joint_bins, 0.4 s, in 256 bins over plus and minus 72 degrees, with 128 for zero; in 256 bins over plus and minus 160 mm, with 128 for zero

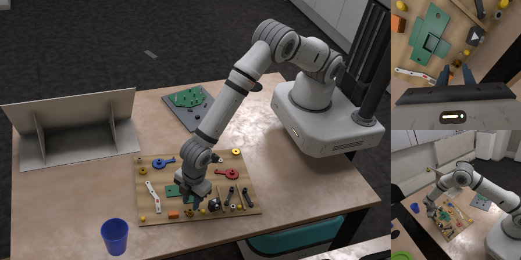R joints -26 53 86 0 42 -5, 611 274 61, 0 0 -100, -53 85 0, 30. Torso joints 486. Base. Camera 895 994 1076, -27 -69 -67, -95 30 6

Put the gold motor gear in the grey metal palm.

128 129 127 128 128 129 70 128 128 128 128
